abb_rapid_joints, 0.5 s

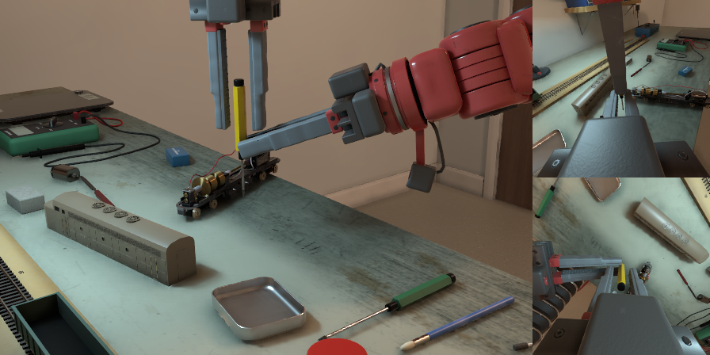R joints 32 16 -30 13 -40 -38 -37, 631 -114 979, -1 0 -100, 64 -76 -1, 26. L joints 7 2 -13 21 39 -19 -75, 623 -103 950, 60 -72 -34, -77 -64 0, 10. Torso joints 830. Camera 991 447 1140, -54 -78 -32, -82 58 -3
T_ROB_R: MoveAbsJ [31.6,15.7,-30.0,13.3,-39.6,-37.5,-37.5], vmax, fine, tool0;
T_ROB_R: g_MoveTo 26.5;
T_ROB_L: MoveAbsJ [7.0,1.9,-13.0,21.4,39.3,-19.3,-74.9], vmax, fine, tool0;
T_ROB_L: g_MoveTo 10.4;
Set_torso [829.9];

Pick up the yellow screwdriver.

T_ROB_R: MoveAbsJ [31.6,15.7,-29.9,13.2,-39.3,-37.5,-37.4], vmax, fine, tool0;
T_ROB_R: g_MoveTo 0.4;
T_ROB_L: g_MoveTo 0.3;
